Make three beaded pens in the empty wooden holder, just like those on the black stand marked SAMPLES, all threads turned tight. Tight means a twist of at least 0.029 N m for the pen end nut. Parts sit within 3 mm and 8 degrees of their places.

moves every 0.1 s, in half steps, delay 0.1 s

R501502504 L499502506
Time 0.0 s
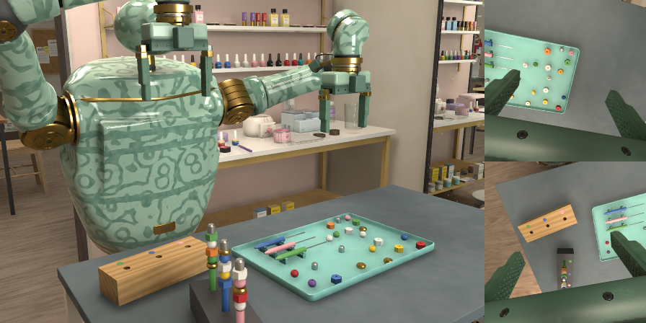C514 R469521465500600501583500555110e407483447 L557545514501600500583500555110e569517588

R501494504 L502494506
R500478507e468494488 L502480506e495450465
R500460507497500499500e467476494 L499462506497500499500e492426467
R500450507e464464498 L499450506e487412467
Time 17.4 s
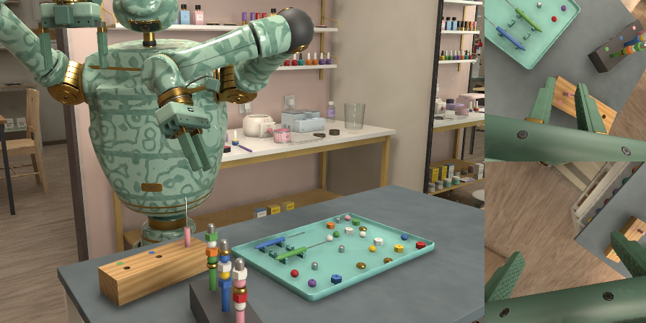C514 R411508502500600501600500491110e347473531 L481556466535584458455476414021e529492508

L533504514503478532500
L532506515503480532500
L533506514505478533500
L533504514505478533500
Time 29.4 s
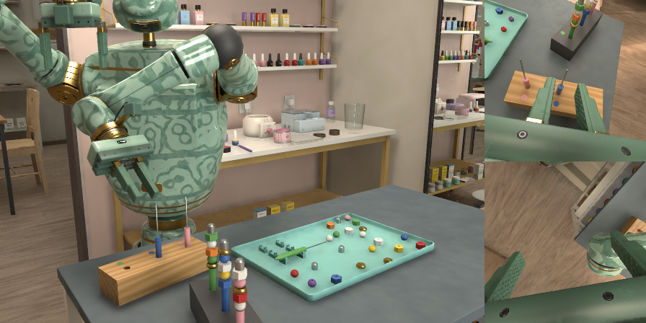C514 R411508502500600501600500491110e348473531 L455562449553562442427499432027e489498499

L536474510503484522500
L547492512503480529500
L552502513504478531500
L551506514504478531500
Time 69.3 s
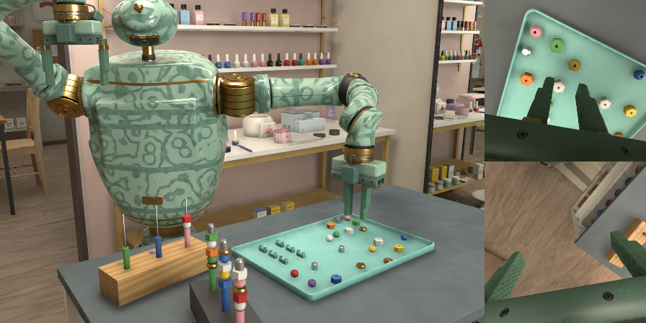C514 R411517502500600501600500491110e346482528 L564593498499600500574501432029e575529568

L518510509
hold
L501502502500498500500
hold
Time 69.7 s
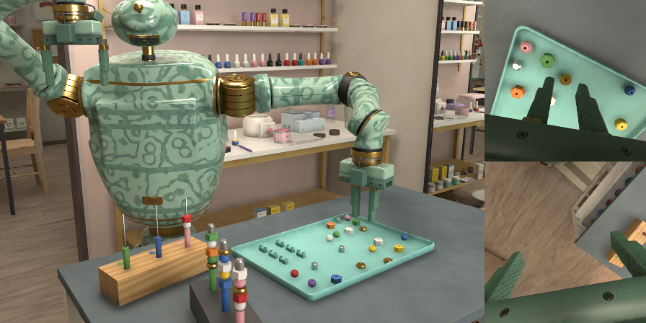C514 R411517502500600501600500491110e346482528 L567595499500600500575500434029e575529571

hold
L498510501
L497518499
L499526498
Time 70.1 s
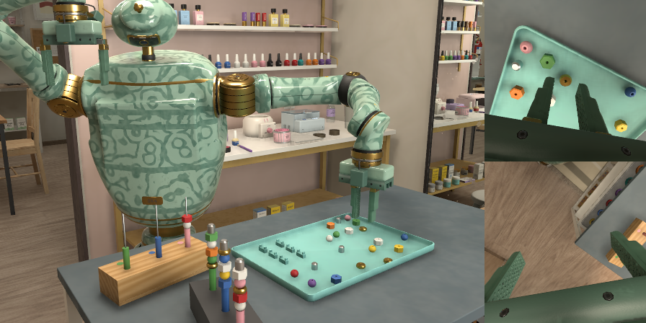C514 R411517502500600501600500491110e346482528 L567596499500600500575501434029e575529571

L500528500
L501526502
L498522501
L500512500499500498500
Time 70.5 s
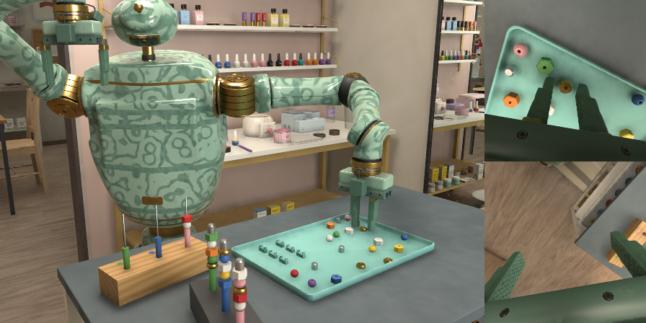C514 R411517502500600501600500491110e346482528 L567601499499600500575501434029e575529570

L500506500
hold
L498502501500500500471
hold
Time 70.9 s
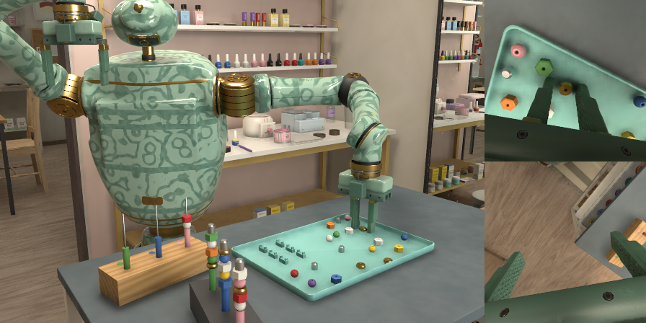C514 R411517502500600501600500491110e346482528 L567602499500600500575500434029e575529569

hold
hold
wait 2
L500486500
L496468498500502500500
